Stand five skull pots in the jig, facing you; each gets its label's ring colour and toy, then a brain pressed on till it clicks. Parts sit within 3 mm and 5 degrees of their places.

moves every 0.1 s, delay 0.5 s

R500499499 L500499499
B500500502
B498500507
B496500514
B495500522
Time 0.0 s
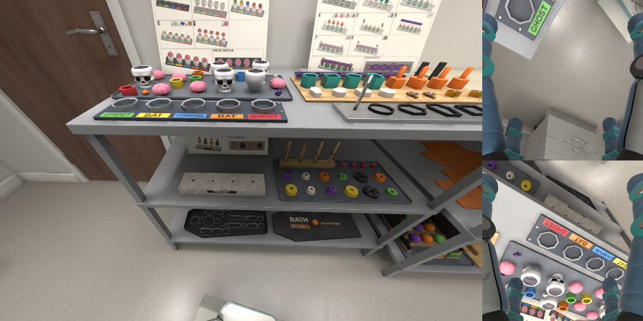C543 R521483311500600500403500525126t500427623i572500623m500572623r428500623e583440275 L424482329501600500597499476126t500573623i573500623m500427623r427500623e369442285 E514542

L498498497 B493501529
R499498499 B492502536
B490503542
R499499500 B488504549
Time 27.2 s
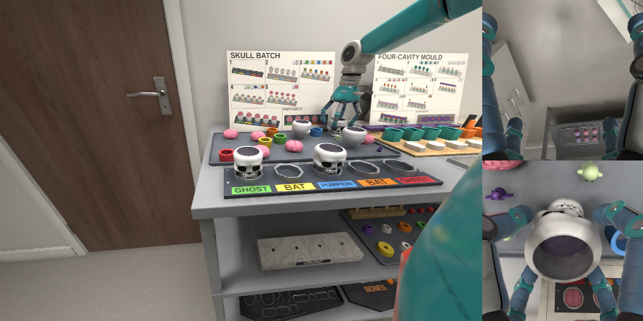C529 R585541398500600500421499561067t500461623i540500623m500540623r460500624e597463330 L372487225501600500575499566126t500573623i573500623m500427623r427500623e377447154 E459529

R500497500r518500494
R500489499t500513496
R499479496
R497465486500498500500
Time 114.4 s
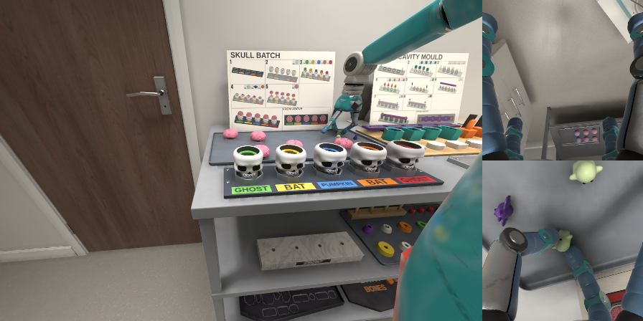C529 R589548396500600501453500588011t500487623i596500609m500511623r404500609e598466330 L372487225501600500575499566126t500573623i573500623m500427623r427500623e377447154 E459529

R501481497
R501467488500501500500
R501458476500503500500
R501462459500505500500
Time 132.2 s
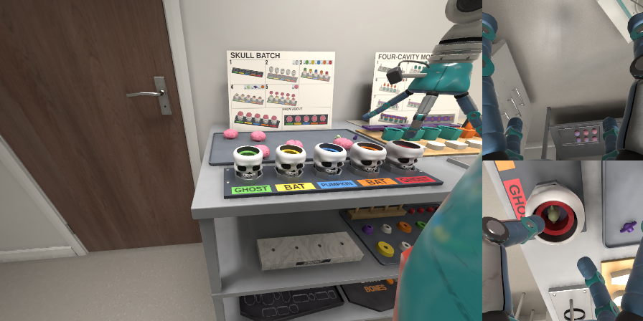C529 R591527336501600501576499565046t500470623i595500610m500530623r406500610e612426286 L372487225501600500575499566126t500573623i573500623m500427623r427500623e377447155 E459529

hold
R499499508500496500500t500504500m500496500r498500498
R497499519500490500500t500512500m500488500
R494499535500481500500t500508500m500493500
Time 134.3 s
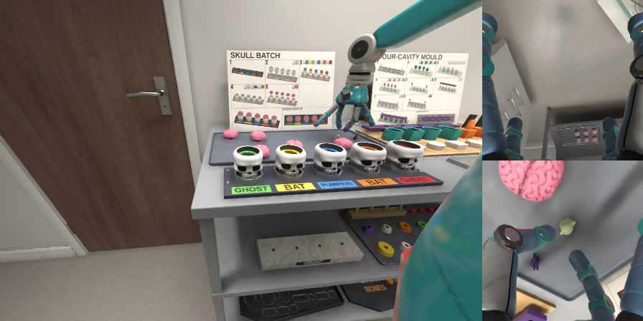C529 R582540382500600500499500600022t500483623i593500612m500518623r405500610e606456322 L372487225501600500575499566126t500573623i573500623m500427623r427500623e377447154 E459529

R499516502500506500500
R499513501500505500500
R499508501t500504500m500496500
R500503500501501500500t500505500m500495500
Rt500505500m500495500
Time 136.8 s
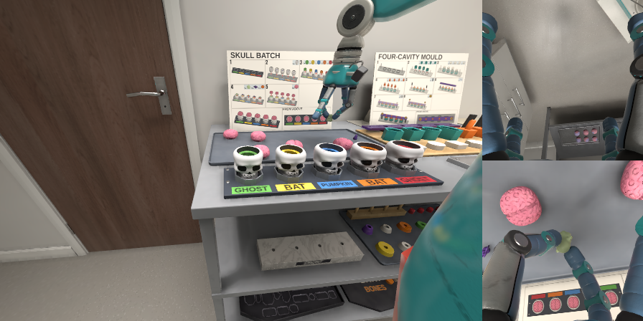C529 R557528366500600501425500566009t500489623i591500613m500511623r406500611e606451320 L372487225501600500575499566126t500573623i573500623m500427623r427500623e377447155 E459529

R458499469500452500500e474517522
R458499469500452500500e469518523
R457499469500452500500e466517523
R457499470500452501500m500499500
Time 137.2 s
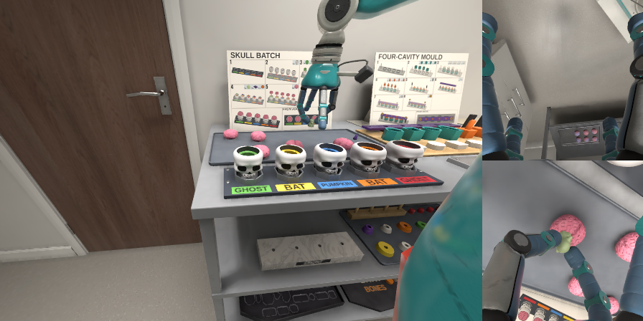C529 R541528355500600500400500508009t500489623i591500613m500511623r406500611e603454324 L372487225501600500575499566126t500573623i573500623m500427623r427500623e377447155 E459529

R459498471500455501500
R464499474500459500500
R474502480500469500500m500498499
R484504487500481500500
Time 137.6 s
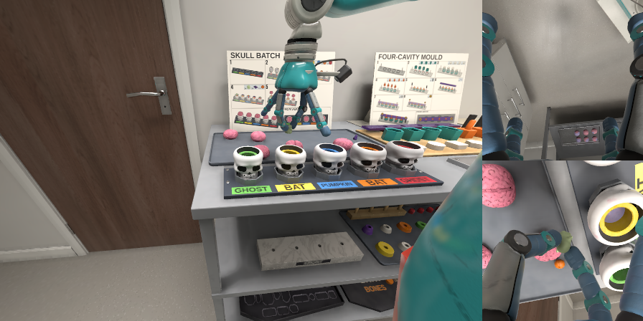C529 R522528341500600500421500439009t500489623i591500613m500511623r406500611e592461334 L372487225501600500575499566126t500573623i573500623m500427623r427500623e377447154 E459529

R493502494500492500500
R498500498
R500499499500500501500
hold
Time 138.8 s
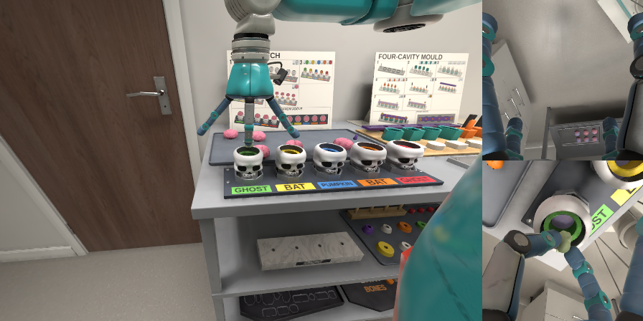C529 R499529326500600500495500400009t500489623i591500613m500512623r406500611e569471343 L372487225501600500575499566126t500573623i573500623m500427623r427500623e377447154 E459529

R500505500i503500498
Rt500501500i501500499m500499500
R501499499t500499500i500500499m500501500
Rt500498500i499500501m500502500
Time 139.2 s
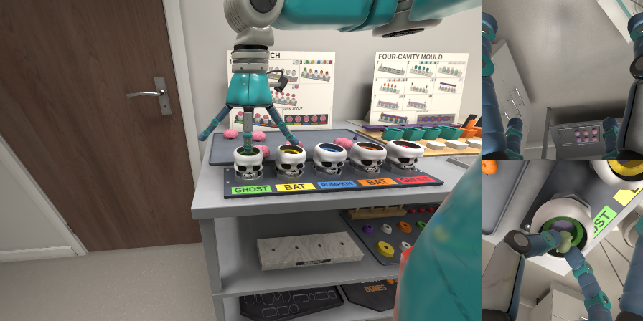C529 R499533326500600500490500401009t500489623i591500613m500512623r406500611e569473343 L372487225501600500575499566126t500573623i573500623m500427623r427500623e377447154 E459529

Rt500498500i498500502
hold
Ri499500501
Ri501500500m500501500
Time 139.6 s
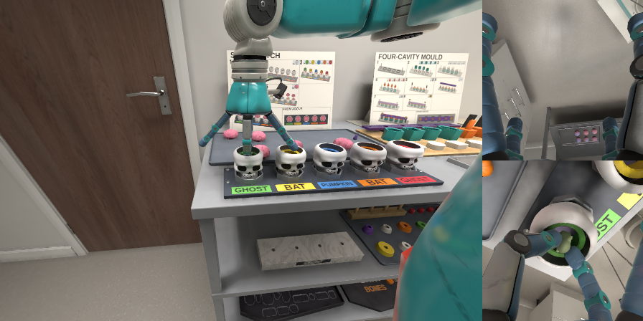C529 R499535326500600500490500400009t500489623i592500612m500512624r406500611e568474343 L372487225501600500575499566126t500573623i573500623m500427623r427500623e377447154 E459529

R500498500
R501492500
R501484499i502500498
R501479499t500499500i504500497r499500499
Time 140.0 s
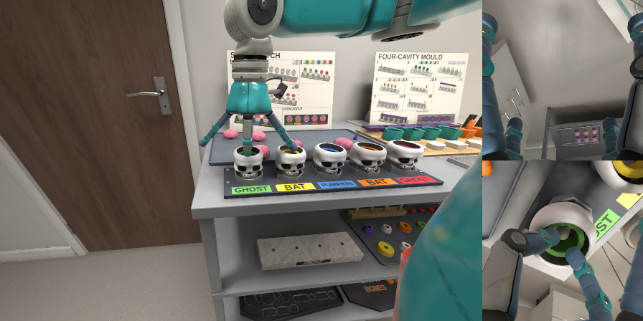C529 R499535326500600500490500400013t500487623i590500614m500513623r406500611e569474343 L372487225501600500575499566126t500573623i573500623m500427623r427500623e377447154 E459529

R500479499r498500498
R500487499i506500495
R501495500i503500497
R501498500i503500497
hold
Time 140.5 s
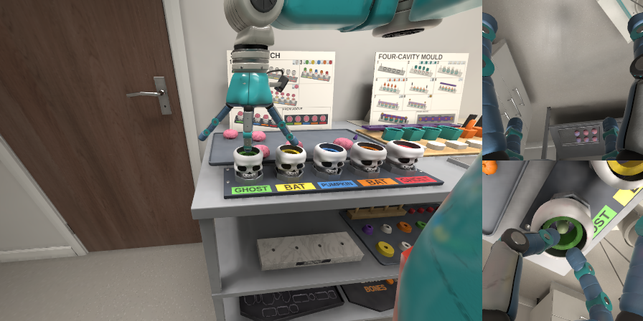C529 R499531326500600500490500400013t500487623i590500614m500514623r406500611e569473343 L372487225501600500575499566126t500573623i573500623m500427623r427500623e377447154 E459529

R501499500500501500500t500497500m500503500
R508499502500502500500
R519499506500505500500
R535499511500509500500
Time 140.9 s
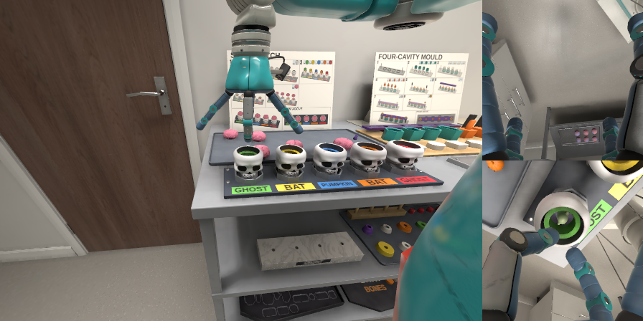C529 R499527326500600500490500400014t500486623i594500610m500514623r404500609e569470343 L372487225501600500575499566126t500573623i573500623m500427623r427500623e377447154 E459529

R550499516500513500500
R559499519500515500500
R563499521500516500500
R563499521500516500500
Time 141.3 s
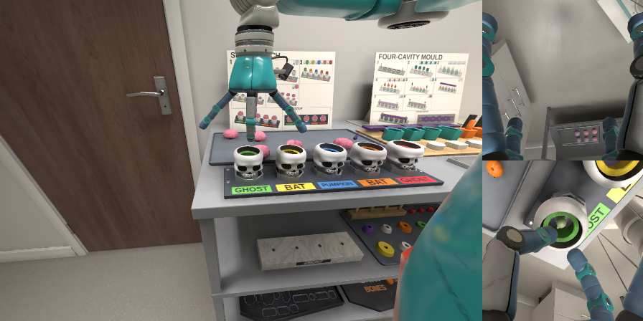C529 R502527326500600500488500401019t500484623i596500609m500516623r404500609e571470343 L372487225501600500575499566126t500573623i573500623m500427623r427500623e377447154 E459529

R562499521500517500500
R563499522500517499500
R563499522500516499500
R563499522500517500500e515477465
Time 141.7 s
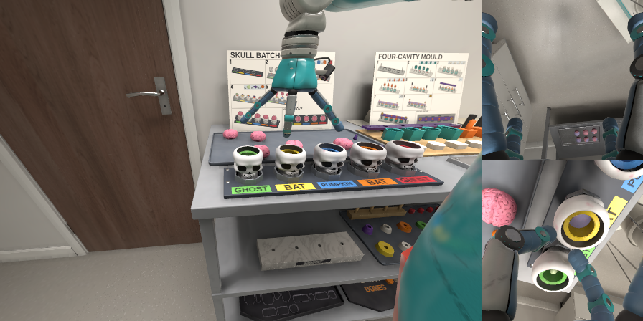C529 R523527334500600500468500405020t500483623i596500609m500517623r404500609e591462334 L372487225501600500575499566126t500573623i573500623m500427623r427500623e377447154 E459529

R563499522500517500500e511484471
R563502522500517500500
R562508521500516500500
R559519520500515500500
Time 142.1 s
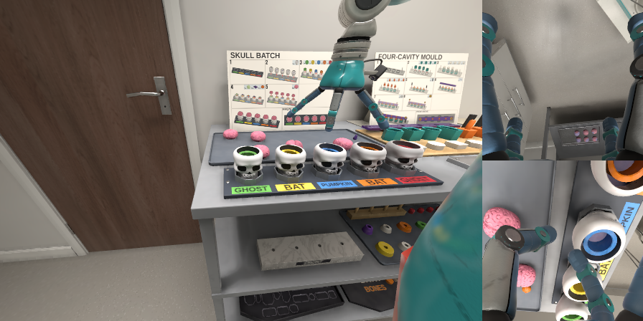C529 R551527344500600500445500416020t500483623i596500609m500517623r404500609e609447315 L372487225501600500575499566126t500573623i573500623m500427623r427500623e377447155 E459529

R554529519500514499500
R540527514500511499500
R524519508500507500500
R511509503
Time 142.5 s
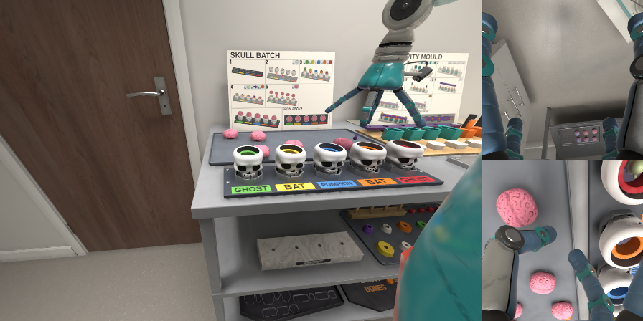C529 R579528353499600500426499433020t500483623i596500609m500517623r404500609e614438302 L372487225501600500575499566126t500573623i573500623m500427623r427500623e377447155 E459529

hold
hold
R500499500
hold
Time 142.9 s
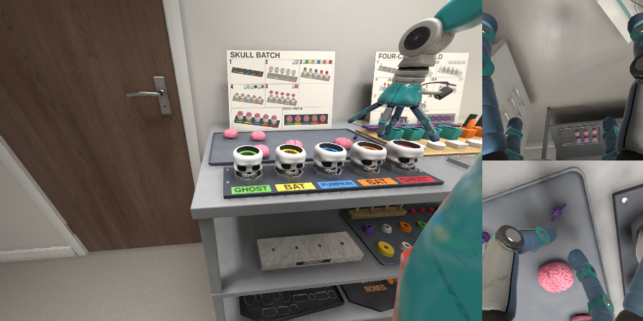C529 R599539360500600499415500448020t500483623i596500609m500517623r404500609e613441304 L372487225501600500575499566126t500573623i573500623m500427623r427500623e377447154 E459529

R501502499500499500500
R501507499500498500500
R500514499500496500500
R500518500500495500500
R501515500500496500500
R501510500t500504500m500496500
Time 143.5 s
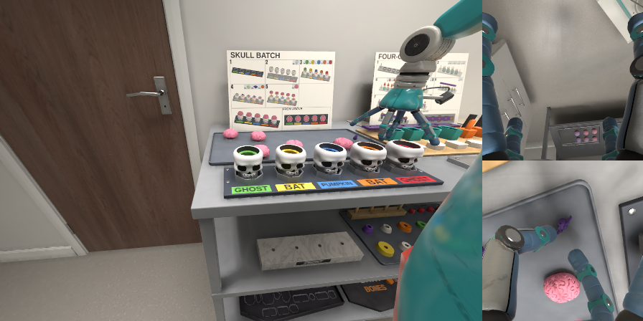C529 R601540361500600500414500449020t500483623i596500609m500517623r404500609e613442306 L372487225501600500575499566126t500573623i573500623m500427623r427500623e377447155 E459529

R501504499501499500500t500505500m500495500
Rt500505500m500495500
Rt500505500m500494500
R500499500t500505500m500494500
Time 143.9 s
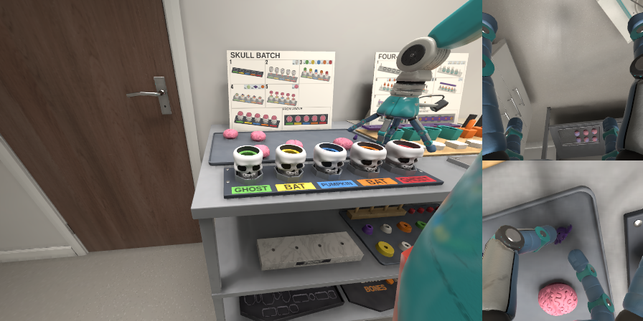C529 R601547361500600499417499444020t500483623i596500609m500517623r404500609e613445309 L372487225501600500575499566126t500573623i573500623m500427623r427500623e377447155 E459529

Rt500505500m500494500
Rt500501499m500497498
Ri499500501r501500501
R500498500i498500502r502500502
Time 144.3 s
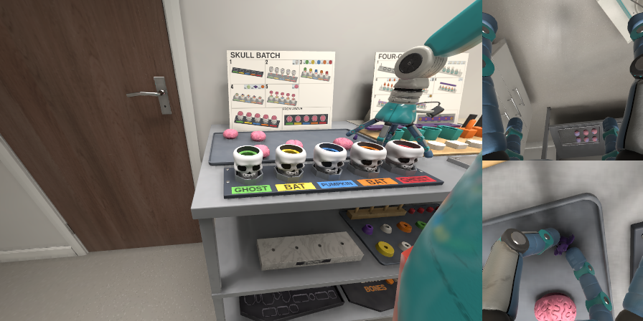C529 R601549361500600500418500443011t500488623i596500609m500512623r404500609e613445310 L372487225501600500575499566126t500573623i573500623m500427623r427500623e377447155 E459529

R500490500m500498499
R497478498500503500500
R486464493500511500500
R473455488500520500500i499500501m500498499
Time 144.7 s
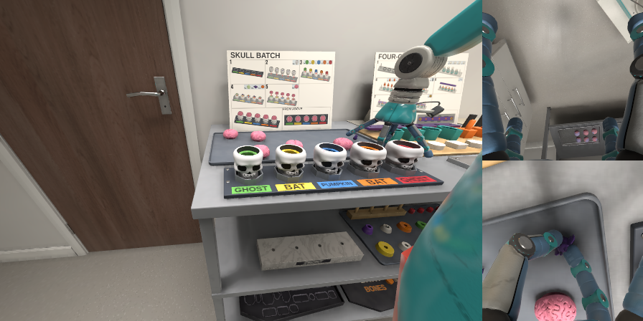C529 R601549361500600500418500443007t500490624i596500609m500510625r404500609e613445310 L372487225501600500575499566126t500573623i573500623m500427623r427500623e377447155 E459529

R459463482500532500500e496478486
R448477477499541500500e487477497
R446490476499542500500i500500499e481480507
R447496477499541500500i501500499e483489511
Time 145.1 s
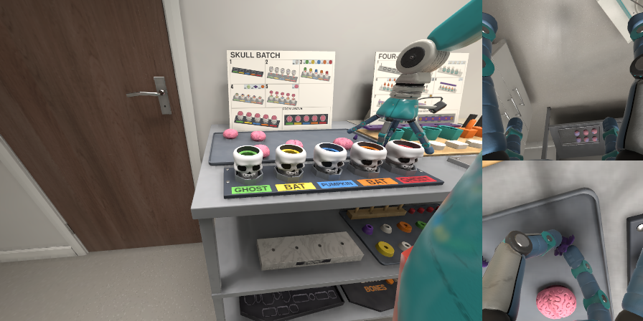C529 R601545360500600500417500444008t500490623i594500610m500511624r406500610e613443307 L372487225501600500575499566126t500573623i573500623m500427623r427500623e377447154 E459529

R449498478499540500500i500500499
R450499479500539501500i500500501
R451499480500538501500
R452499479500538500500
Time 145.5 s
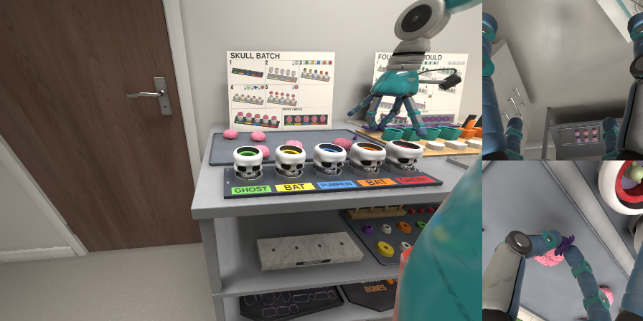C529 R584530353500600501401500485008t500490623i594500611m500511624r406500611e611434302 L372487225501600500575499566126t500573623i573500623m500427623r427500623e377447155 E459529

R452499479500538500500
R451499480500539500500
R450498480500540501500
R452498481501538501500
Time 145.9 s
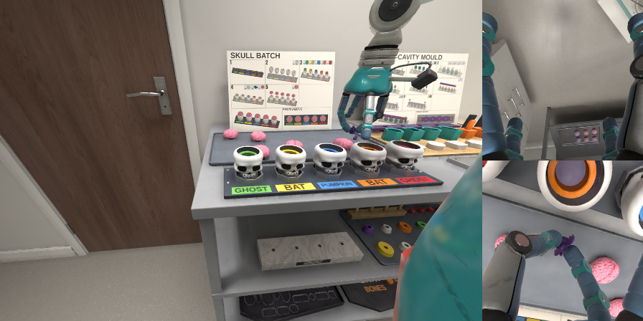C529 R558530343500600500413500549008t500490623i593500611m500511624r406500611e606436310 L372487225501600500575499566126t500573623i573500623m500427623r427500623e377447155 E459529

R462498484500529500500
R476499488500519500500
R490499494500510500500
R498499498
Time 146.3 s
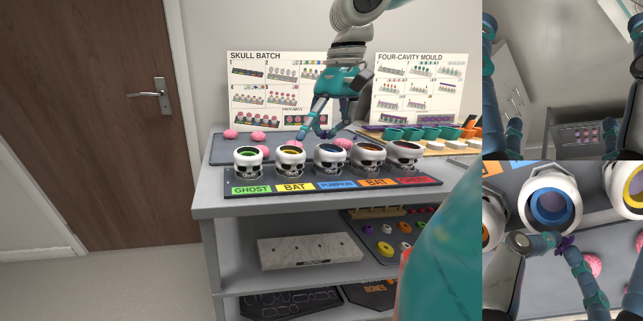C529 R539530335501600500447501585008t500490623i593500611m500511624r406500611e607455321 L372487225501600500575499566126t500573623i573500623m500427623r427500623e377447155 E459529

hold
hold
R500503500
R500507500
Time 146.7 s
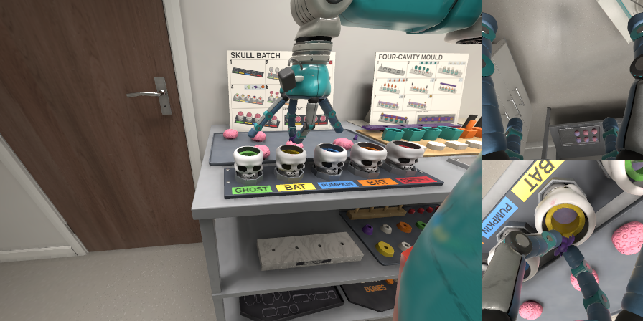C529 R523529328500600500488500599008t500490623i593500611m500511624r406500611e595478333 L372487225501600500575499566126t500573623i573500623m500427623r427500623e377447154 E459529

R500511500
R500512500
R500509499
R500504499
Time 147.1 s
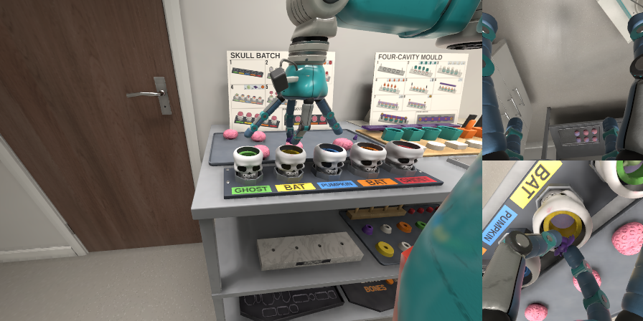C529 R522529328500600500491500600008t500490623i593500611m500511624r406500611e594479333 L372487225501600500575499566126t500573623i573500623m500427623r427500623e377447154 E459529

R501501499t500501500m500499500
Rt500499500m500501500
Rt500498500m500502500
Rt500497500m500502500
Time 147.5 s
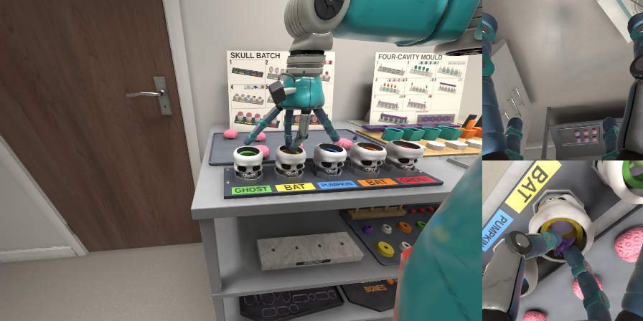C529 R522534328500600500491500600008t500490623i593500611m500511624r406500611e594481333 L372487225501600500575499566126t500573623i573500623m500427623r427500623e377447154 E459529

Rt500498500m500502500
R500499500t500499500
hold
R500497500
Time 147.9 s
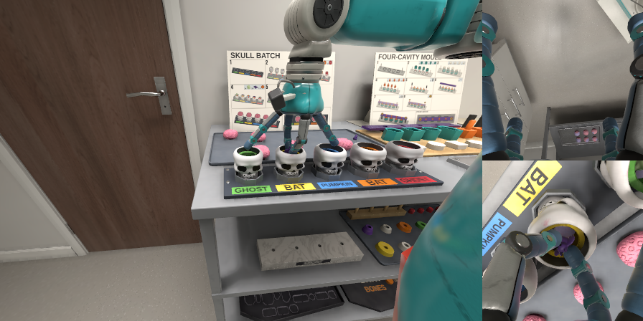C529 R522536328500600500491500600008t500489623i593500611m500511624r406500611e594482333 L372487225501600500575499566126t500573623i573500623m500427623r427500623e377447154 E459529

R500491499
R501484499
R501479499i501500499r499500499
R500479500i502500498
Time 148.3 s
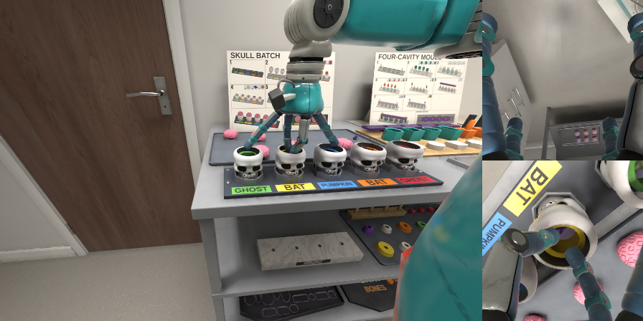C529 R522536328500600500491500600013t500487623i593500611m500513624r406500611e594482333 L372487225501600500575499566126t500573623i573500623m500427623r427500623e377447155 E459529

R500486500i503500498r498500498
hold
hold
Ri501500499
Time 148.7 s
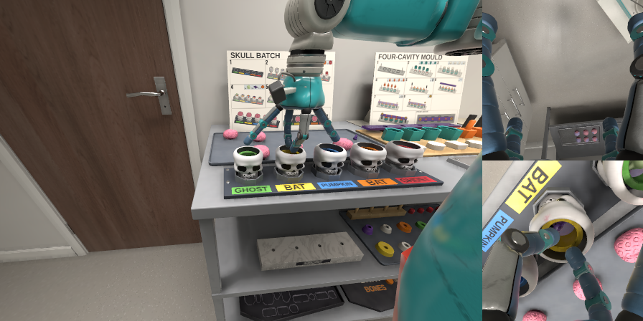C529 R522532328500600500491500600013t500487623i593500611m500513624r406500611e594480333 L372487225501600500575499566126t500573623i573500623m500427623r427500623e377447154 E459529

R500499499500499500500t500497500m500503500
R500499499500493500500t500488500m500512500
R499499498500485500500t500488500
R498499497500472500500m500510500
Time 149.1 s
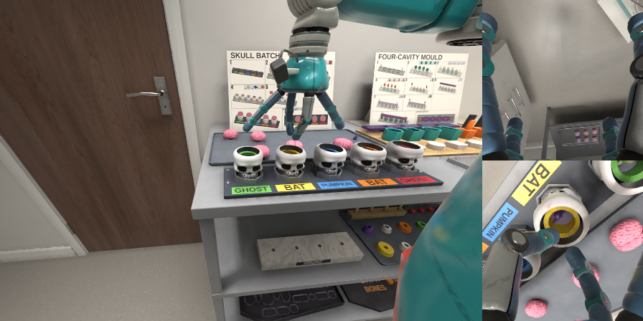C529 R522527328500600500491500600013t500487623i596500609m500513624r405500609e594477334 L372487225501600500575499566126t500573623i573500623m500427623r427500623e377447154 E459529

R497499496500460500500
R497499496500453500500
R497499495500451500500
R496498495500450500500
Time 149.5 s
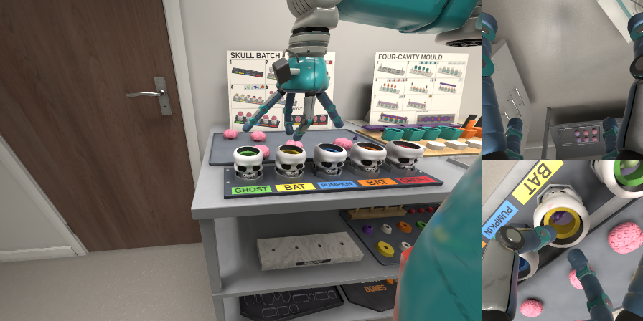C529 R522527328500600500480500598030t500478623i596500608m500521624r404500609e593478334 L372487225501600500575499566126t500573623i573500623m500427623r427500623e377447154 E459529

R496498495500449500500
R496499495500449500500
R496500495500450500500
R497503495501451500500
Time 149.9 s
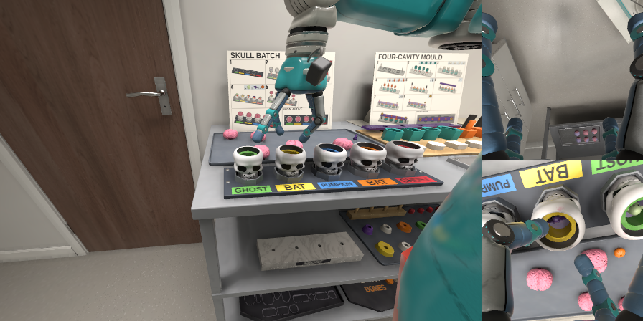C529 R520527326500600500430500571038t500474623i596500608m500526624r404500609e592479334 L372487225501600500575499566126t500573623i573500623m500427623r427500623e377447154 E459529

R497507496501455500500
R498512497500466500500
R499514498500478500500
R500511499500490500500
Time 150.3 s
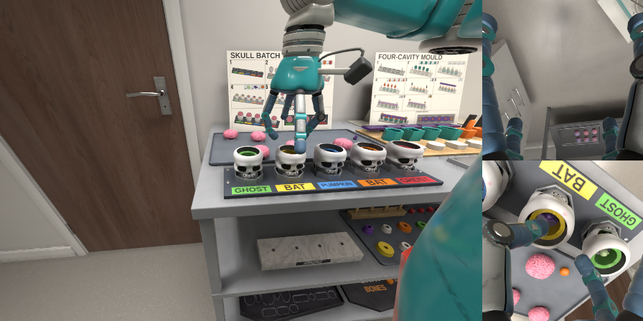C529 R518527324500600500400500503038t500474623i596500608m500526624r404500609e590480336 L372487225501600500575499566126t500573623i573500623m500427623r427500623e377447154 E459529

R500507499500497500500
R500506499
R500507499
R501505500
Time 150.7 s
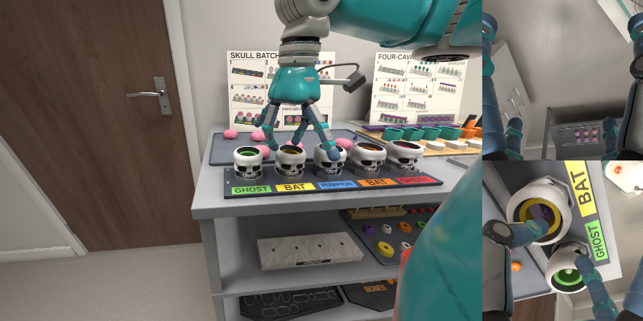C529 R517531323500600500415500447038t500474623i596500608m500526624r404500609e588483336 L372487225501600500575499566126t500573623i573500623m500427623r427500623e377447154 E459529

R501502500
R501500498
R501500496
R501500496
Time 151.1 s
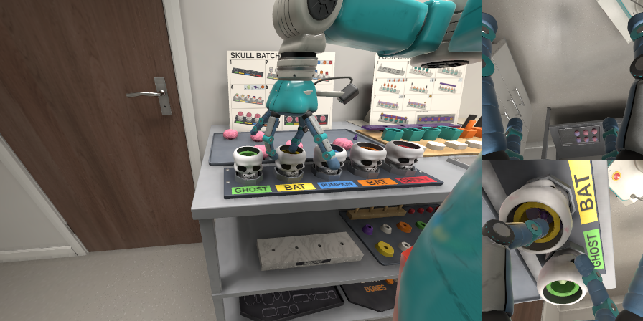C529 R517535323500600500418500442038t500474623i596500608m500526624r404500609e588485336 L372487225501600500575499566126t500573623i573500623m500427623r427500623e377447154 E459529

R501500497
R501499497
hold
hold
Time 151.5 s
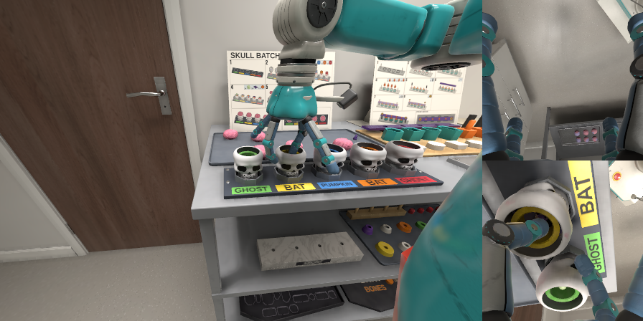C529 R517537322500600500418500442038t500474623i596500608m500526624r404500609e588486336 L372487225501600500575499566126t500573623i573500623m500427623r427500623e377447154 E459529

hold
R500500499
R500502500
R501503500
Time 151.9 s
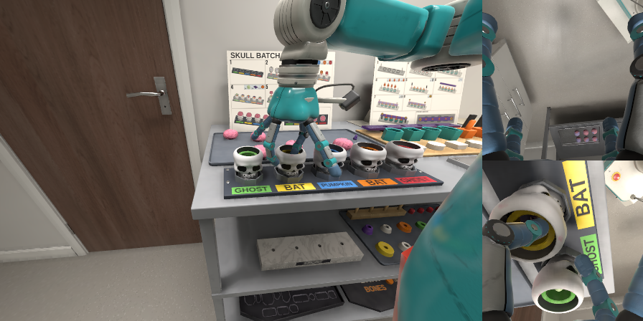C529 R517537321500600500418500442038t500474623i596500608m500526624r404500609e588487336 L372487225501600500575499566126t500573623i573500623m500427623r427500623e377447154 E459529

R501502499
R501502499
R500502500
R500501501
R500499501
R500499501
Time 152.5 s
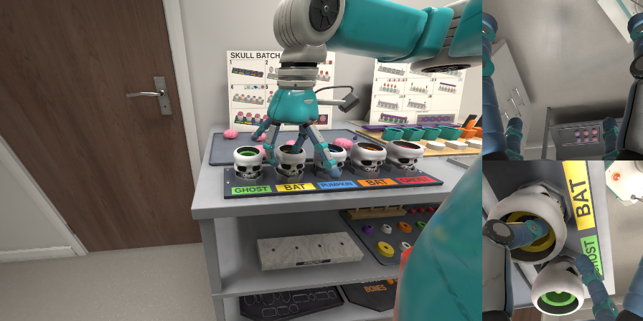C529 R517538321500600500418500442038t500474623i596500608m500526624r404500609e588487336 L372487225501600500575499566126t500573623i573500623m500427623r427500623e377447154 E459529

R500499501
hold
hold
R501496499
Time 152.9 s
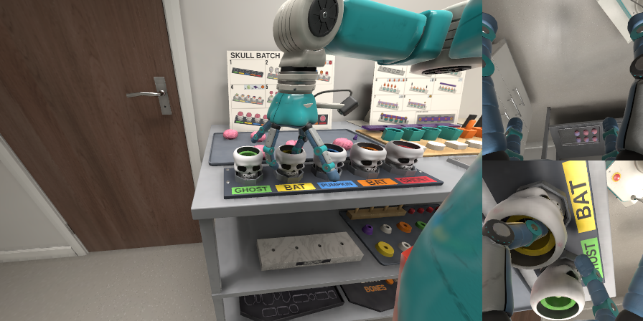C529 R517539321500600500418500442038t500474623i596500608m500526624r404500609e588488335 L372487225501600500575499566126t500573623i573500623m500427623r427500623e377447154 E459529

R501495499
R500495499
hold
hold
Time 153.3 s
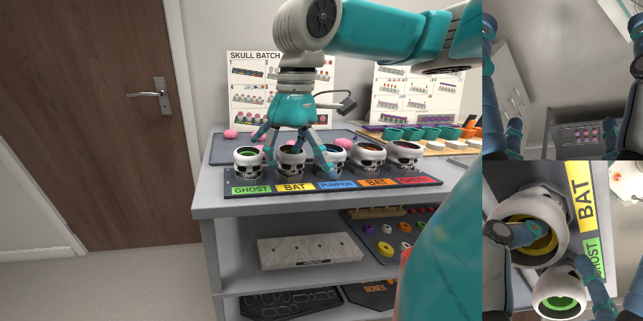C529 R517539322500600500418500442038t500474623i596500608m500526624r404500609e588488335 L372487225501600500575499566126t500573623i573500623m500427623r427500623e377447154 E459529

R501498500
R500496502
R500495504
R499496505
